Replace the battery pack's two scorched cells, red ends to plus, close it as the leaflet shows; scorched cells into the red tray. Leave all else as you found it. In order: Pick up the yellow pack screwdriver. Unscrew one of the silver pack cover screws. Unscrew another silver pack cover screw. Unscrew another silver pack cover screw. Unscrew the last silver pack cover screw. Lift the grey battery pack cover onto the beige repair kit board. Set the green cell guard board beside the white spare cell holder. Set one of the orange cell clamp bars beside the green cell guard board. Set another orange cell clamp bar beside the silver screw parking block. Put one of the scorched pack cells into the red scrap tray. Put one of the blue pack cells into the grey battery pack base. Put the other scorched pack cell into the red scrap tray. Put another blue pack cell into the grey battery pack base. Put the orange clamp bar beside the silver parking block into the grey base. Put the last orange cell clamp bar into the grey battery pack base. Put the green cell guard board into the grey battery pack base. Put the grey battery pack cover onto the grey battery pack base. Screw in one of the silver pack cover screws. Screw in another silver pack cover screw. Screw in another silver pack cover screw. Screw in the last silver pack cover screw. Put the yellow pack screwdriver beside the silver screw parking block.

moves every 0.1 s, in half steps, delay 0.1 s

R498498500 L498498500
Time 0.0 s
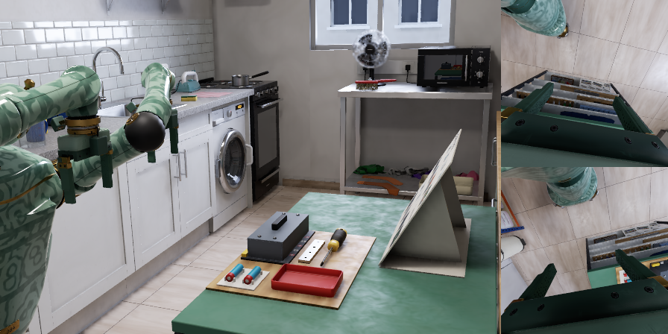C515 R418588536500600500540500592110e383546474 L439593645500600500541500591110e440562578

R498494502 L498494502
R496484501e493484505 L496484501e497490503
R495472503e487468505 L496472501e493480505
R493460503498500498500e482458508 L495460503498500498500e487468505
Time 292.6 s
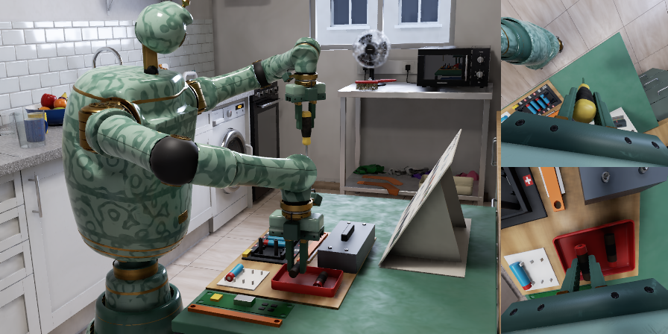C515 R524638543499600499593500463017e467563504 L542581674499600507593498537029e512544734

R500500502500498500500
R500504502
R500508502
R500508502500500498500
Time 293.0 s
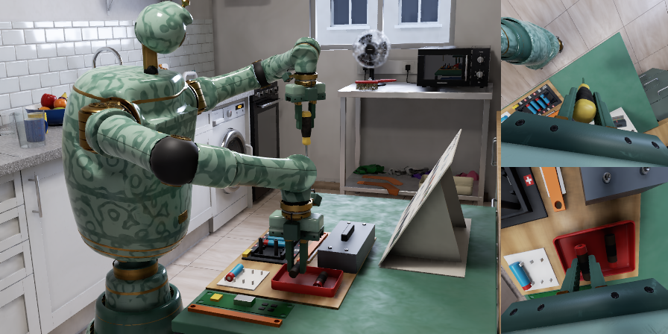C515 R524638544500600499593500464017e467563505 L542581674499600507593498537029e512544733

R499510504
R500510502
R500508500
R500508500
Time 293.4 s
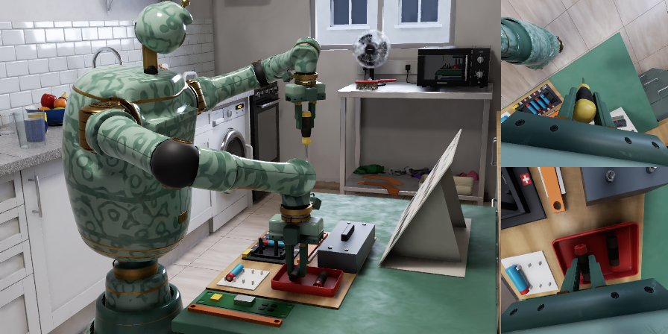C515 R524641544500600500593500464017e467565505 L542581673499600507593498537029e512544733

R498510502
R498510502
R500508500
R500504500
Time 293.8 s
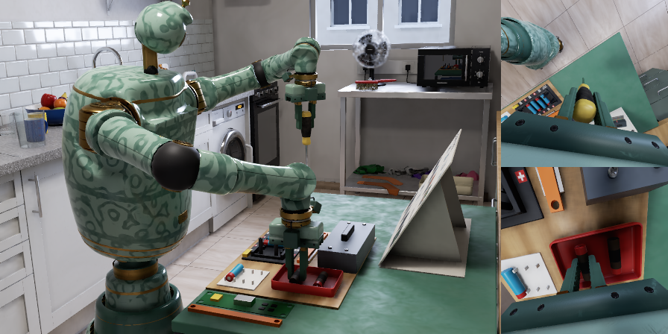C515 R524643544500600500593500464017e467566505 L542581673499600507593498537029e512544734

hold
hold
R498500500
R498502500502500500500
R498504500
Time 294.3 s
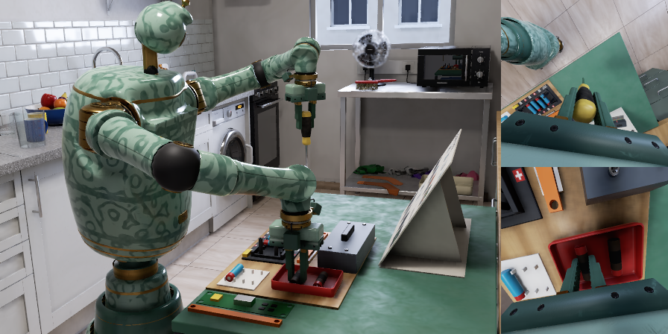C515 R524644544500600500593500464017e467566505 L542581674499600507593498537029e512544734

hold
hold
R500500500
hold
hold
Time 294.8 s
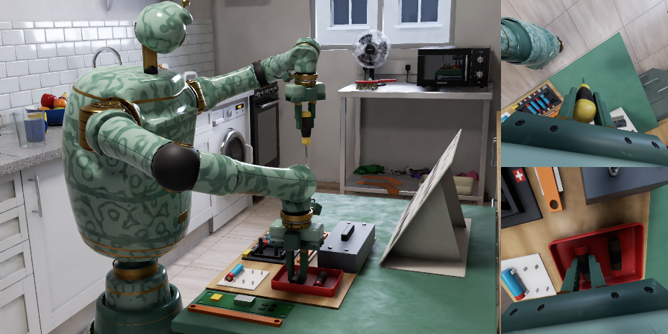C515 R525643544500600500593500464017e467566505 L542581674499600507593498537029e512544734

hold
R500498500
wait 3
R498500500500500500510
R498500500500500500509
hold
hold
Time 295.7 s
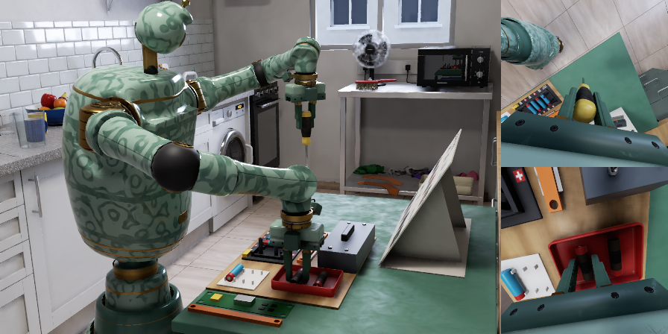C515 R525644544500600500593500464026e467566505 L542581674499600507593498537029e512544734

R500494502
R498480500
R494466501
R476458505500500500503
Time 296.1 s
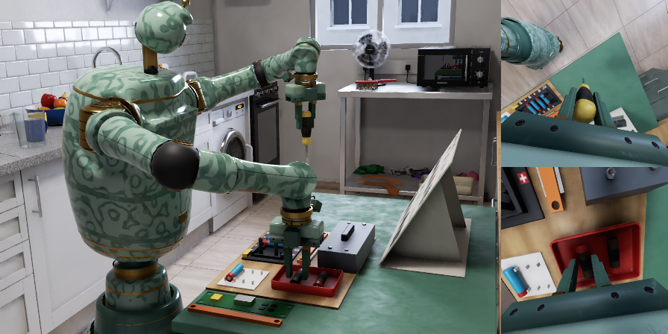C515 R524641544500600500593500464026e467565505 L542581673499600507593498537029e512544734

R455458511
R422474518500502500500
R398490525
R390496527500502502500
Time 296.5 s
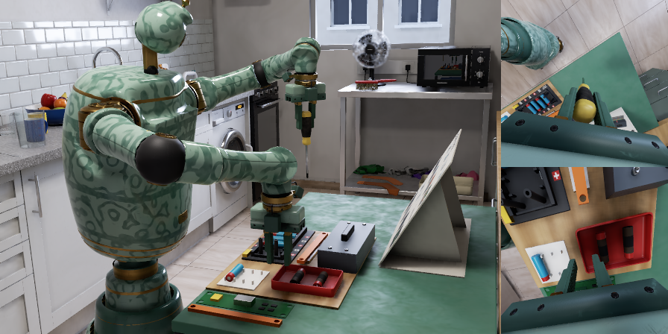C515 R512634547501600500593499463029e461561500 L542581674499600507593499537029e512544734

R394498526500502502500
R414498520500502502500
R440500514
R468500507
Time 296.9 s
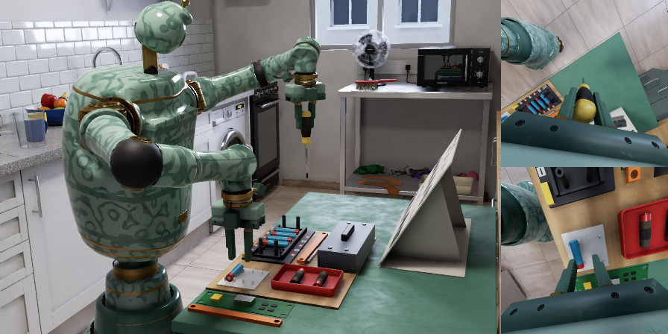C515 R492633552501600500593499462029e451562495 L542581674499600507593499537029e512544734

hold
hold
R500502502
R500516502
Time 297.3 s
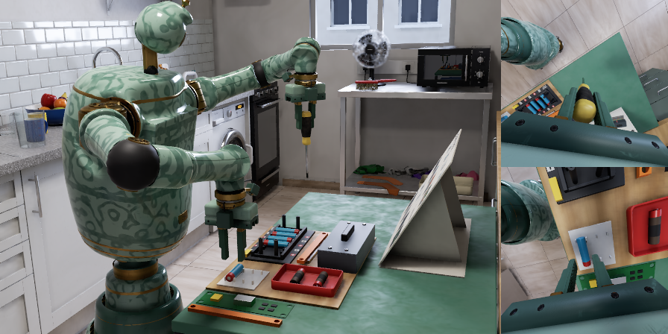C515 R489633553500600500593500462029e449562494 L542581674499600507593498537029e512544734

R502532502
R502534502
R500528502
R498524502500502500500
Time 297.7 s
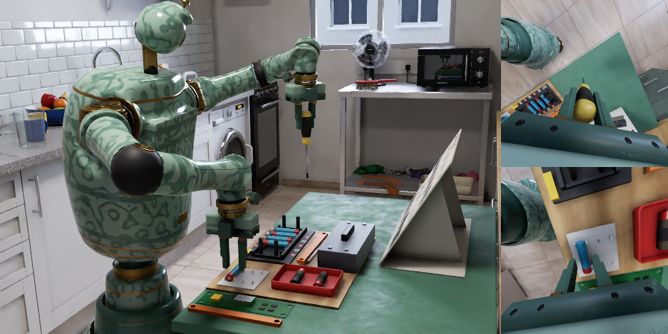C515 R489640553500600500593500462029e451565495 L542581673499600507593498537029e512544734

R498522502
R500514500
R500504500
hold
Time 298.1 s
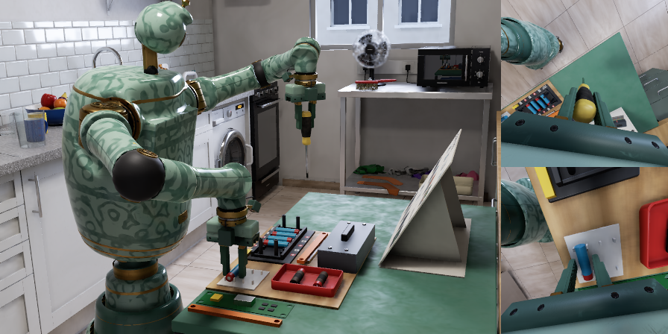C515 R489644553499600500592501461029e451567496 L542581673499600507593498537029e512544733

R498498500500500500471
hold
hold
hold
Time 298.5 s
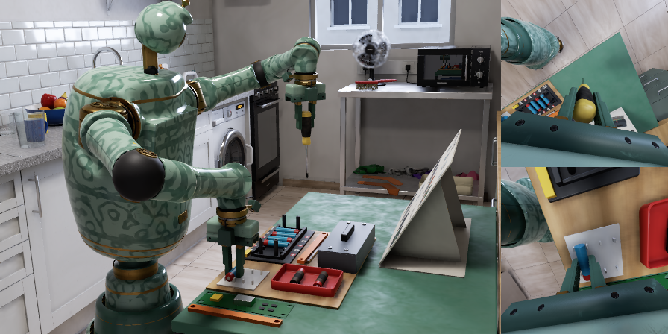C515 R489643553499600500592501461017e451567496 L542581673499600507593498537029e512544734

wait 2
R500484500
R500466502500496498500
R503446507500476500500
R509436514500452500500
